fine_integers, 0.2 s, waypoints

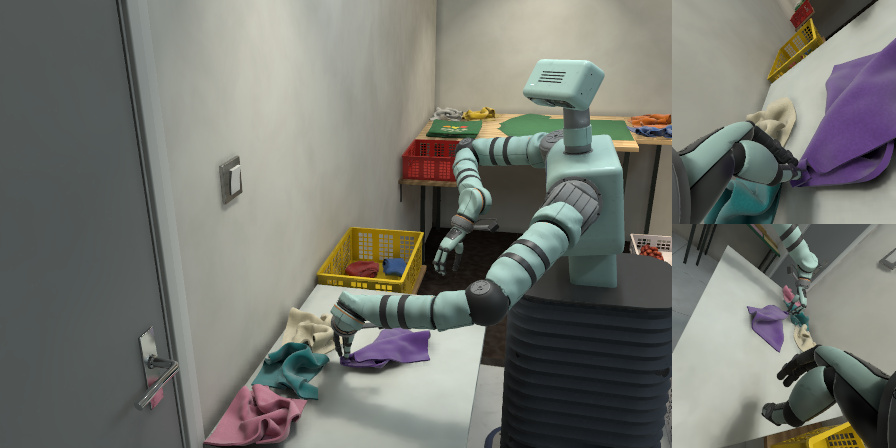R 348 -3 223, 3 3 -100, 62 78 4, 33, tips 12 16 104, 18 62 105, 4 62 105. L 547 364 151, 3 -5 -100, -58 82 -6, 0, tips 15 -30 106, 19 -42 106, 3 -40 104. Base. Camera 144 1639 997, 29 -89 -36, -96 -29 -3
34832,-350,22325,10260,29525,555,3312,1243,1637,10433,1762,6218,10501,380,6201,10507,54686,36380,15098,-9460,29828,-873,0,1522,-3004,10608,1886,-4229,10561,325,-4005,10423,0,0,0

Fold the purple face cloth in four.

34803,-336,22338,10259,29523,552,3304,1232,1610,10439,1772,6257,10511,383,6208,10503,54690,35142,15199,-9448,29825,-891,0,1530,-5679,9493,1539,-2566,9768,413,-3477,10101,-72,1091,0
